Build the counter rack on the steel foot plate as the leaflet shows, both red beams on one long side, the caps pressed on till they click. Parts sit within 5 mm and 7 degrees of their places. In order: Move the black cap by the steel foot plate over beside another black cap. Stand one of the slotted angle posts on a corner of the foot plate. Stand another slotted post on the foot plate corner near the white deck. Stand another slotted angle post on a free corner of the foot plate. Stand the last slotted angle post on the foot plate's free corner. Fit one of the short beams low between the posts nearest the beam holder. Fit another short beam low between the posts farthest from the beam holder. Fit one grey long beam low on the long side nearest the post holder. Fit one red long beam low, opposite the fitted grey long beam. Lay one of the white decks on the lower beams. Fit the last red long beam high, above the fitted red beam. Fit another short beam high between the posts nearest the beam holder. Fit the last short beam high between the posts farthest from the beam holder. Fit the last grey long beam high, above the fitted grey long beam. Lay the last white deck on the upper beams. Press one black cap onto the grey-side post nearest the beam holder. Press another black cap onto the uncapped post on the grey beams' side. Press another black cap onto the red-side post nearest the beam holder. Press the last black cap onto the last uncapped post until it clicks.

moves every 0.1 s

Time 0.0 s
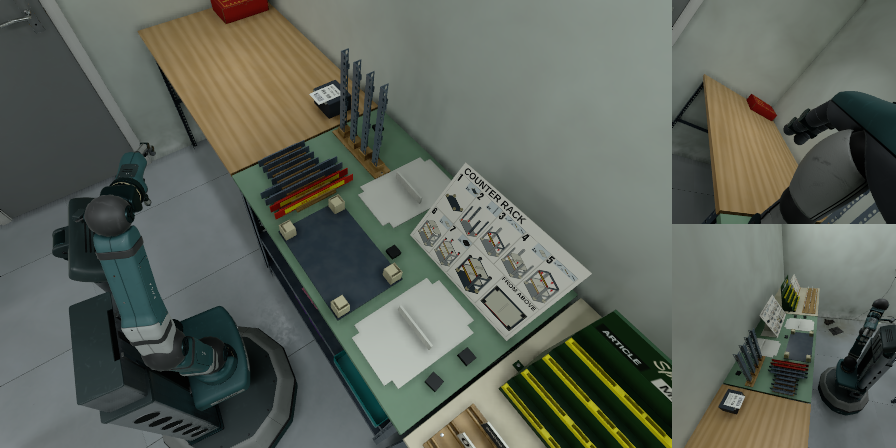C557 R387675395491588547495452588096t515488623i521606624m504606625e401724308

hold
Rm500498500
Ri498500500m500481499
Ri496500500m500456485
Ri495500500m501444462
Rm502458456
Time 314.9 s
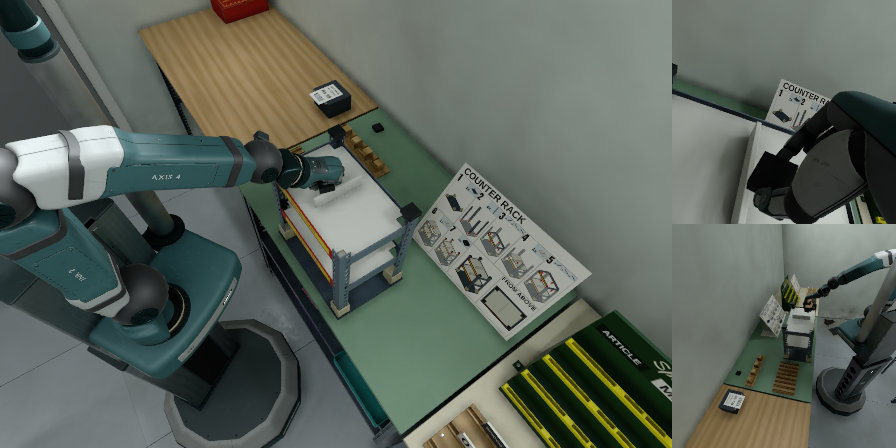C557 R490670389500596528595491530018t515524624i514569625m507545563e398587316

R445498550504484500500
R444501548504484500500
R447503544504484500500
R452505538504486500500
R463508528504490500500
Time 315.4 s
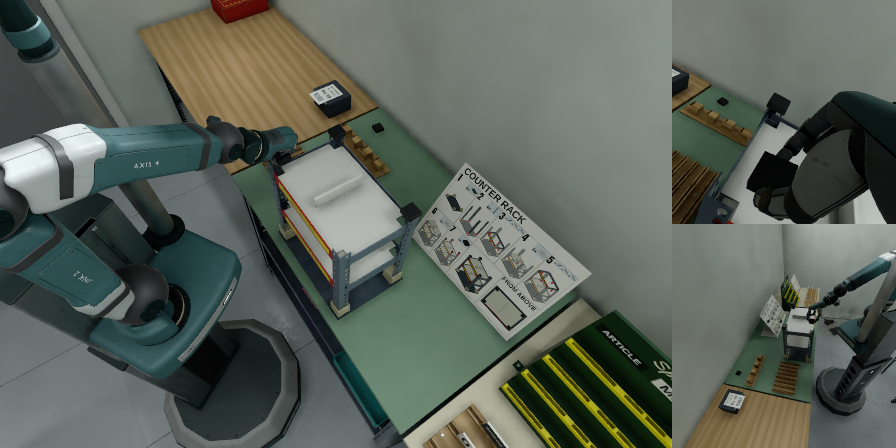C557 R463671410493594533583487554018t515524624i514569625m507545563e397587312

R477512516503494500500
R488510508
R495505504t500512497i502488497
Rt500507498i502493498m500501499
hold
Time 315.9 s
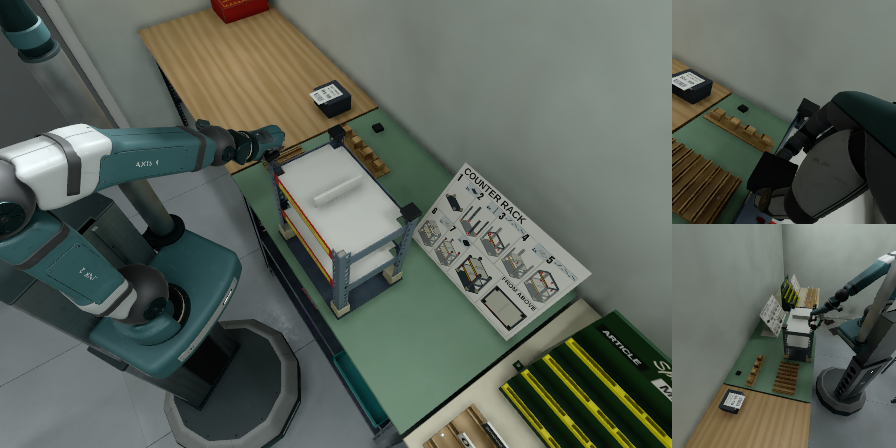C557 R457675414491593535580486558019t515524624i515569625m507545563e399587313

hold
hold
R500504500502501501500
R500508499504503501500
R500510498
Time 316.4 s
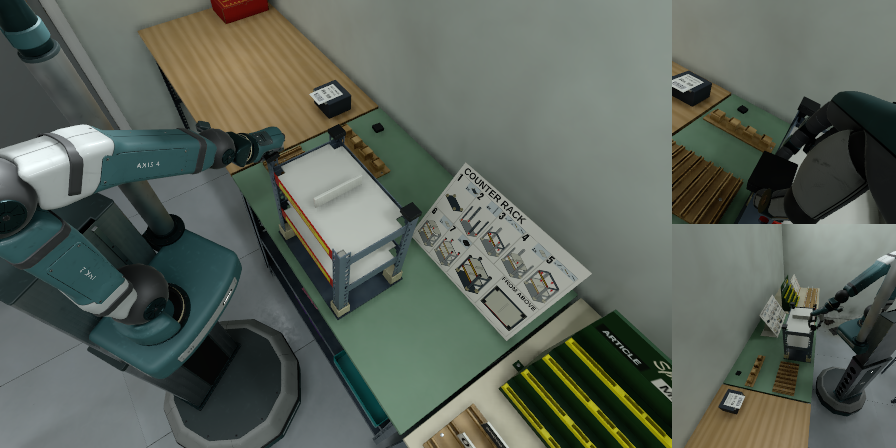C557 R457676415491592537582485556019t515523624i516569625m507546562e399587313

R501509499
R505505499499501500500
R509502498498501499500
R510500498498500498500t501509499
R510500498497500499500
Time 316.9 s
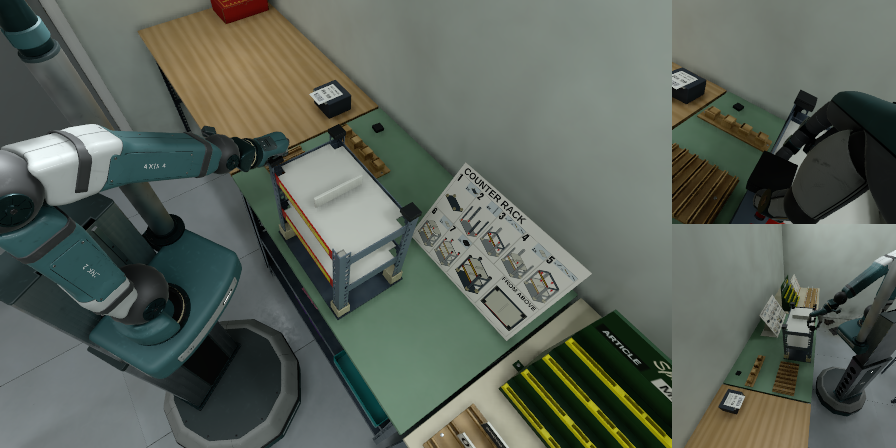C557 R460679414493593536582485555019t515523624i516569625m507546562e400587316

R508501499496501502500
R505502501494501505500t500511498i500492499
R503502502493501506500t500514497i500491499
R502503502493501506500t501516496i501489498
R499503502496501504500t501518496i502487497
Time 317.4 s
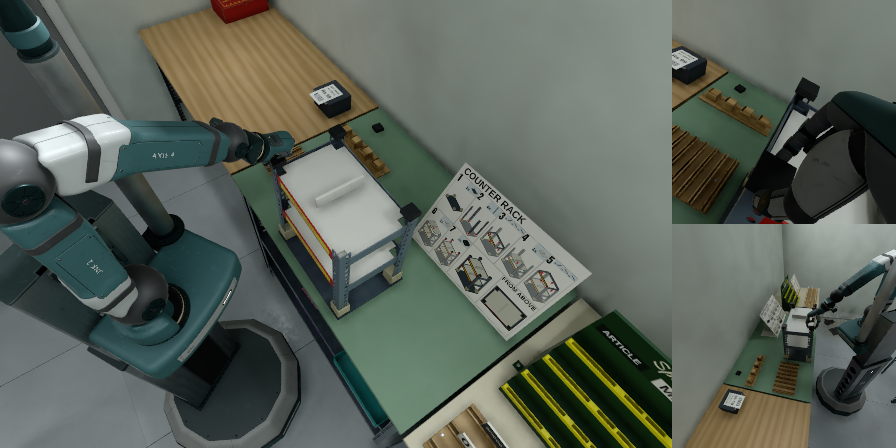C557 R462680414486595527583497555019t516523624i515568625m507546562e403587319

R496502502499500502500t501519495i502485496
R494502501501500501500t501521495i502483495
R493501501t501515497i501489497
R495501501t501509498i501493498
hold
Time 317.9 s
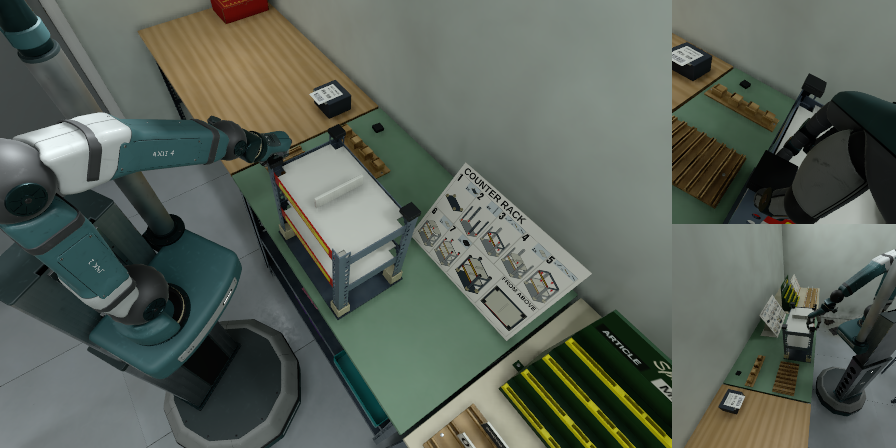C557 R459681414484595527583499555019t515524624i514570625m507546562e403587319

hold
R500500500500500500500
R500501500t502511498i502490498m500499501
R500503500t502517496i503484496
R500506500t502519495i503481495
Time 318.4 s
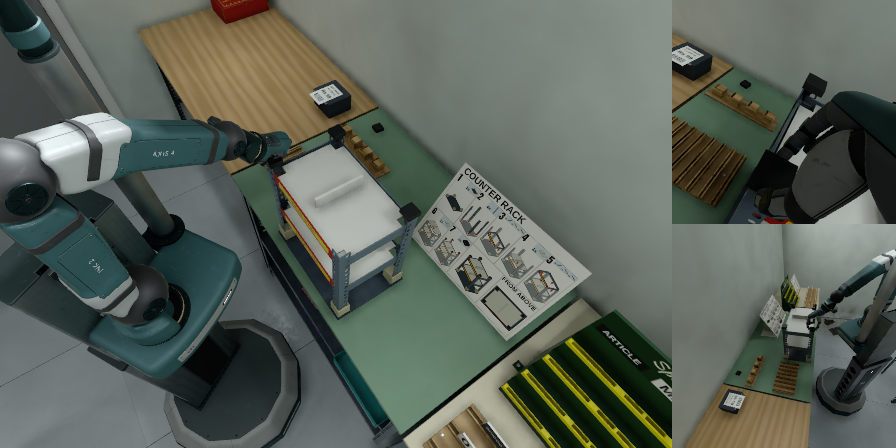C557 R459681415484595527583499555018t515524624i515570625m507545563e403587319

R500508500t502521494i503479494
R500509500t502525492i503476492
R500511500t503529490i504472490
R500511500t503532488i505468488
R500512500t503535486i505464485
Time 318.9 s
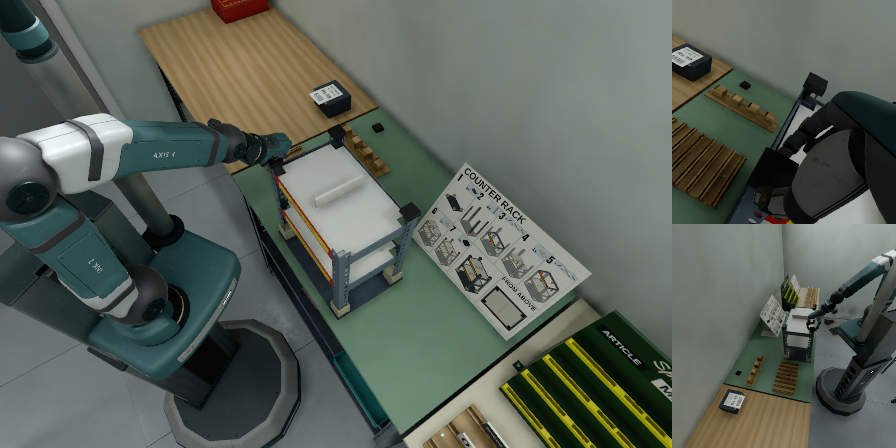C557 R459682415484595528583498555017t516525624i515569625m507545563e403587320

Rt503539484i507461482
R500513500
hold
hold
R500513500
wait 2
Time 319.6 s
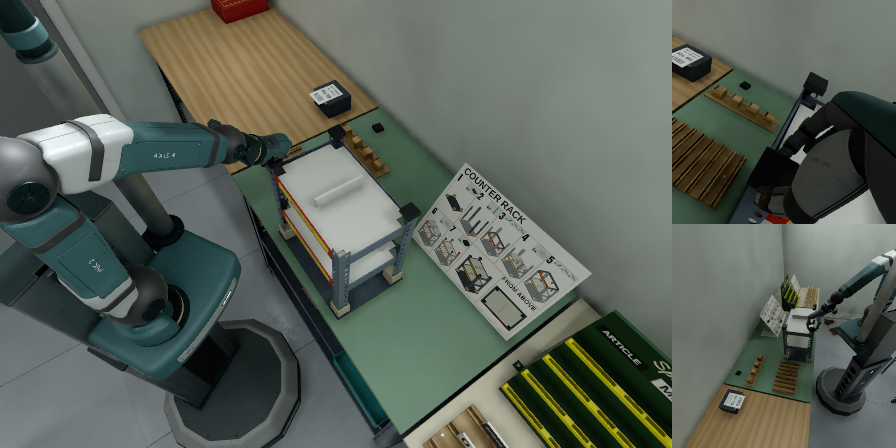C557 R459682415484595528583498555016t517525624i516569625m507545563e404587320

R501497501t501521494i502479494
R500494500t500501500i500500501
Rt501498500i501502500
R499496499t501497500i501504500
R500491500t501490500i501510500m500499503
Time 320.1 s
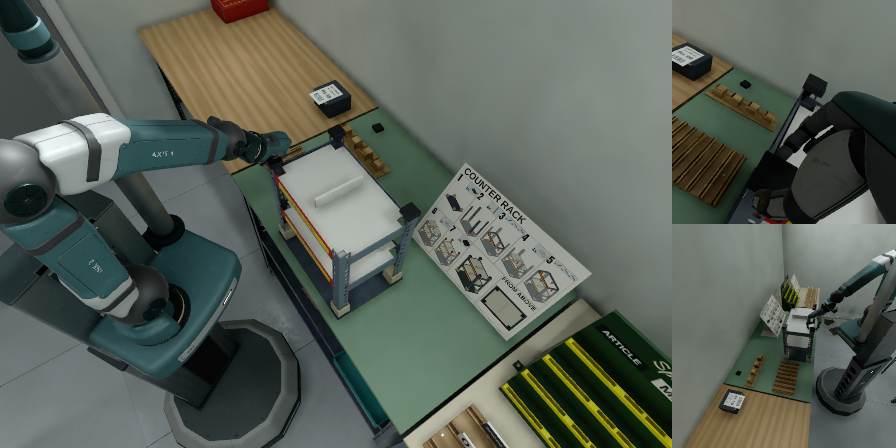C557 R459680414484595527583499555022t516522624i516573625m507545563e403587319

R500485501t500488500i500512500m500500506
R500479499t499492500i499507500m500500506
R501475497500501500500t499498500i499501500m500500506
R506476490498502501500m500499505
R512481482496505502500m500499504
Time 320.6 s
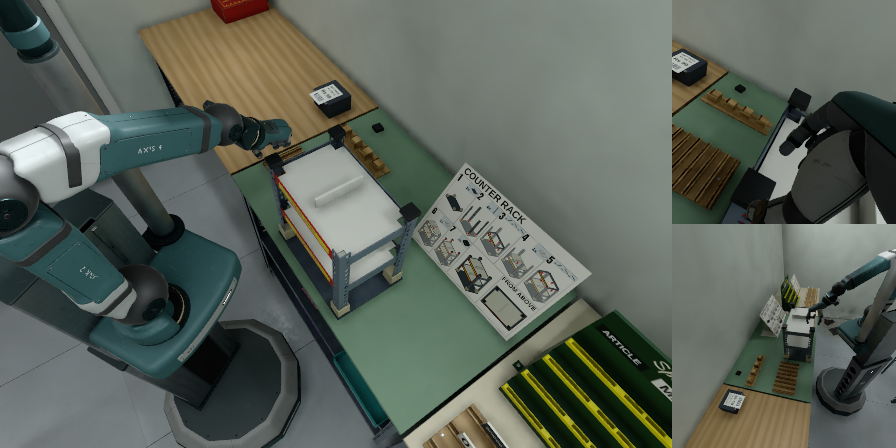C557 R461669412483595525585501553034t516513624i515580626m507543572e399587314

R521483470494508503500
R529483459492510504500
R534483451491512505500
R536485446491513505500
R536488442491514505500m500500501
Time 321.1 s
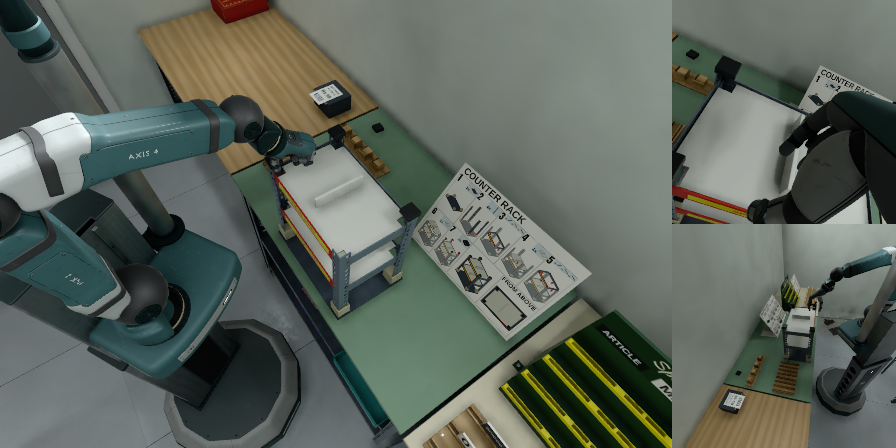C557 R476661390480597516593514534033t516513624i515580626m507543574e395588312

R534491439492514505500
R531494436493515505500
R529497434494515504500
R527500431495515503500
R525501430496515502500
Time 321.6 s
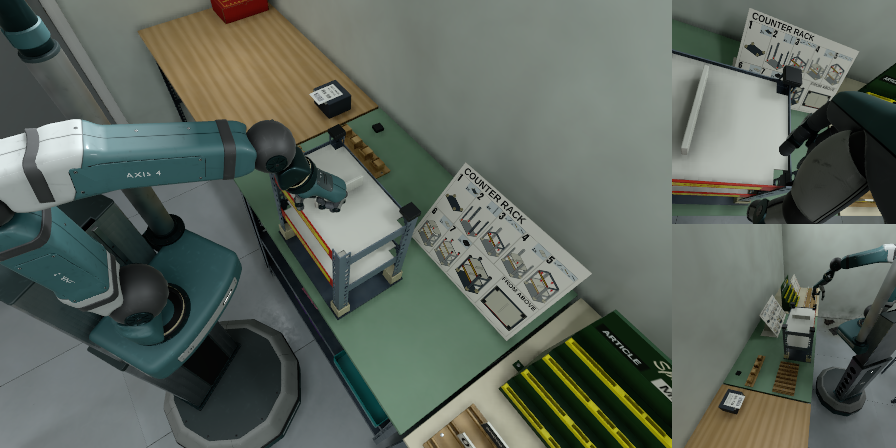C557 R491658358476596513597523506033t515513624i515580626m507543574e393587316

R525501430496515502500
R524500430496514503500
R525499430497514503500
R525498430498515503500
R524497430498515503500
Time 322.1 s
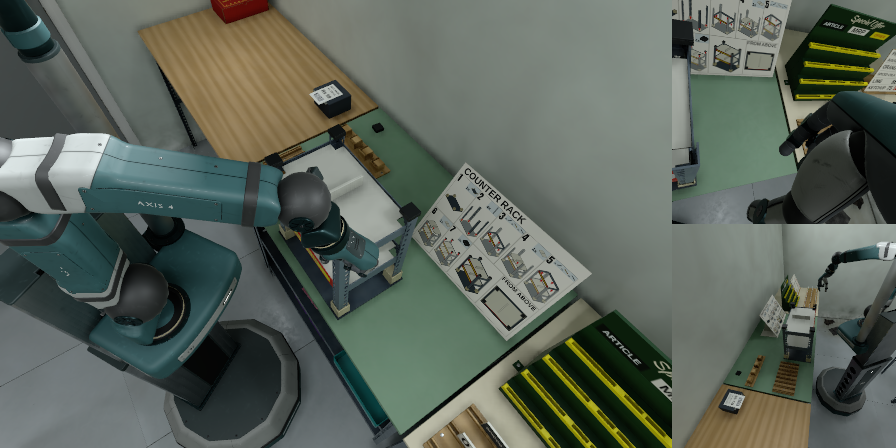C557 R504657326474595515594528479033t515513624i515580626m507543574e400587320

R524498430499514504500
R525499430499514504500
R524499430500514503500
R523499431500514503500
R522499432501513504500
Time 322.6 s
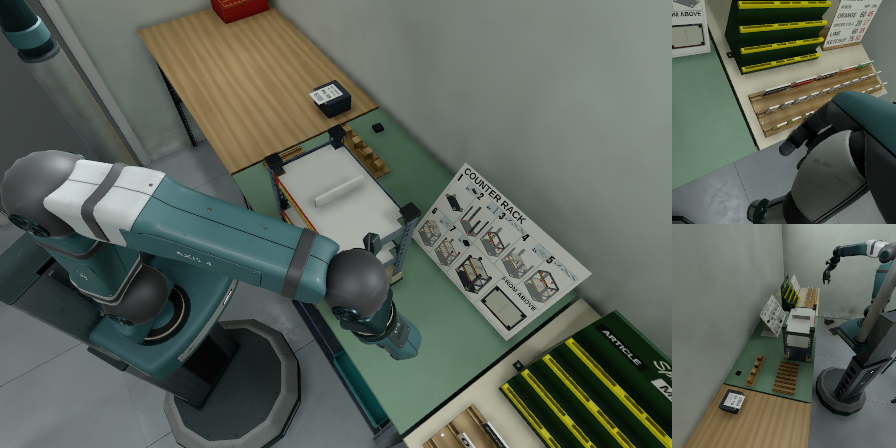C557 R517656292472593522583535457033t515513624i515580626m507543574e419588316

R521500439501512503500
R518500447501510502500
R512500463501507502500
R507500476501505501500
R503500488
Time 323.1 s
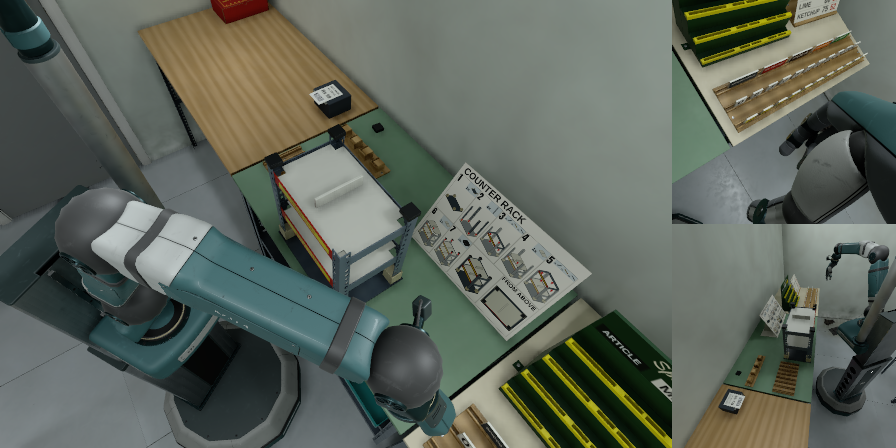C557 R524656273472592528574540446033t515513624i515580626m507543574e434593307

hold
hold
hold
B499500499
B492500490
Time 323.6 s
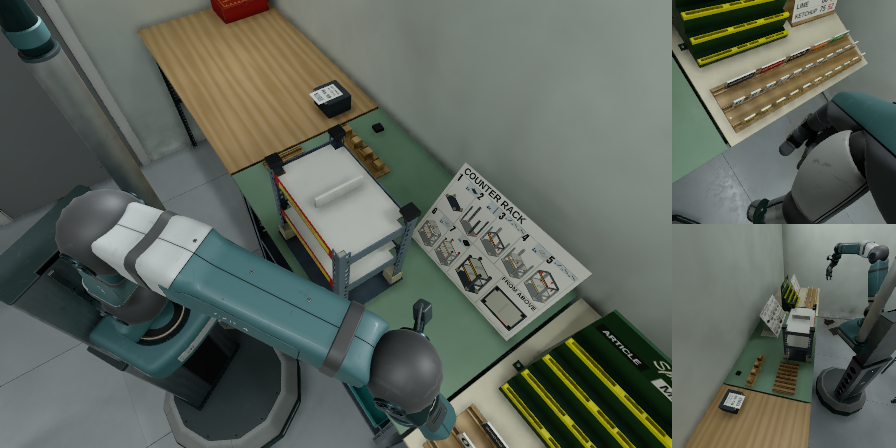C557 R524656272472592528574539446033t515513624i515580626m507543574e434594306

B478501474
R497499500 B462501456
R495498500 B450502445
B444503438
B443503435
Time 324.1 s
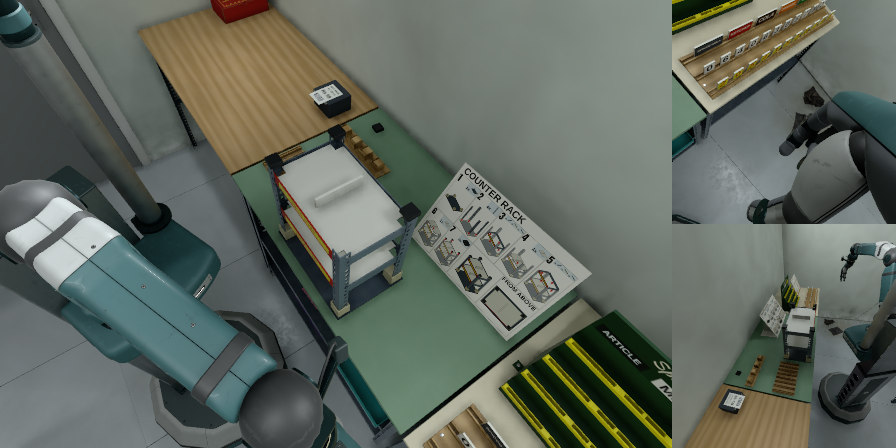C557 R492656260478592533563539433033t515513624i515580626m507543574e413594309

B450503443
R500500500500500500500 B461502455
R502501499 B475501472
R503502499 B489500491
R503501500 B494500507
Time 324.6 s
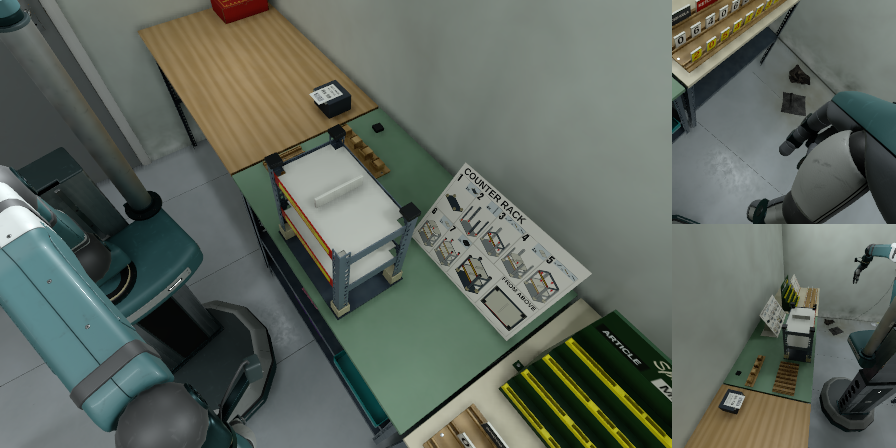C557 R471656257482592535555539426033t515513624i515580626m507543574e394593316

B488500520
B478500533
R497498504 B470499546
B462498558
R501500501 B456498566
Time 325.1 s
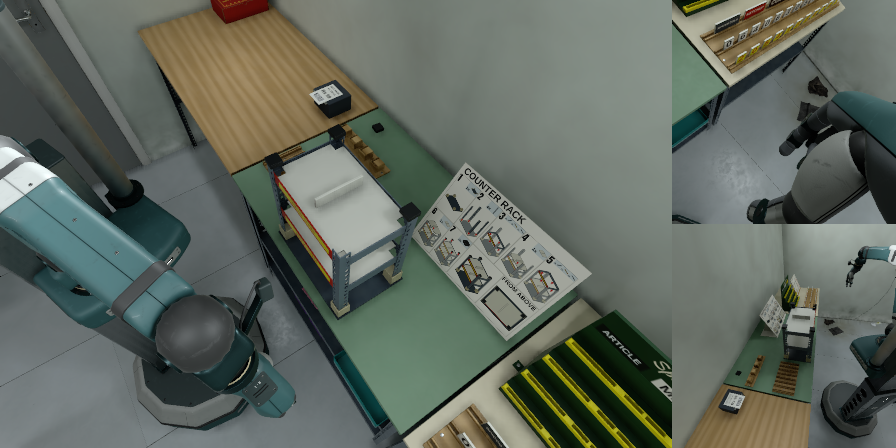C557 R473656284476592532566539436033t515513624i515580626m507543574e389594328

B451497572
B449496578
B447496581
B446496580
B446496578
